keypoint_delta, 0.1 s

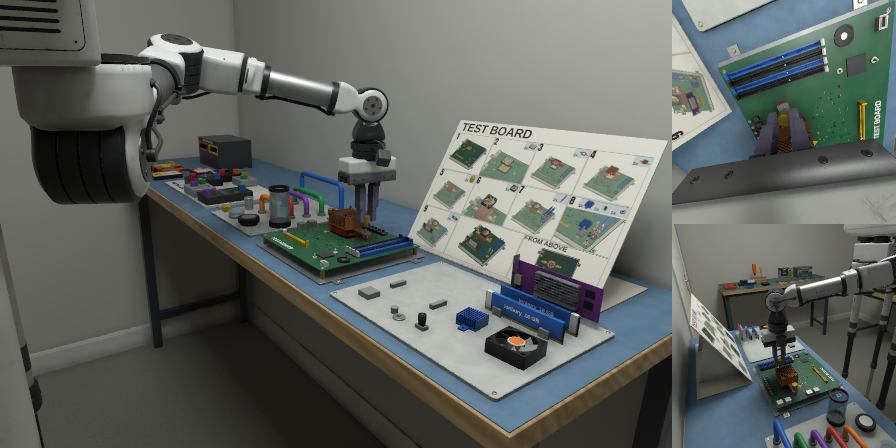R 65 279 980, 0 100 0, -87 0 -49, 16. Base. Camera 353, 0 29 96, 100 -1 0

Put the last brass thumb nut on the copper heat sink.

R501503500486500492514500507 B500500500
